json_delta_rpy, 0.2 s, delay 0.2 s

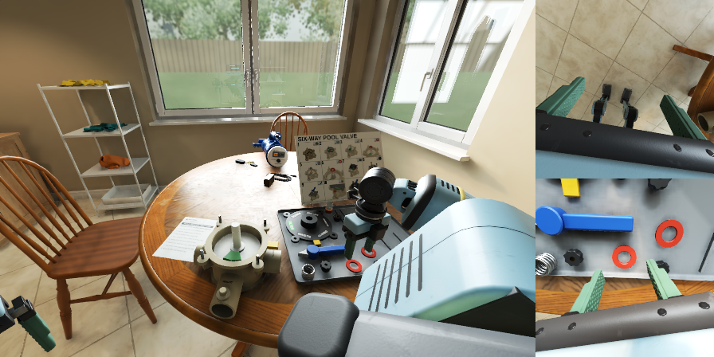R 213 -567 828, 1 0 -100, -55 -83 -1, 62. L 538 30 928, 0 0 -100, 0 -100 0, 110. Base. Head -56 27. Camera 188 -76 1268, 50 -74 -45, -83 -56 0

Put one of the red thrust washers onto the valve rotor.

{"right": {"position": {"x": 1.3, "y": -0.3, "z": -24.0}, "rotation": {"roll": -0.3, "pitch": 0.4, "yaw": 0.0}}}
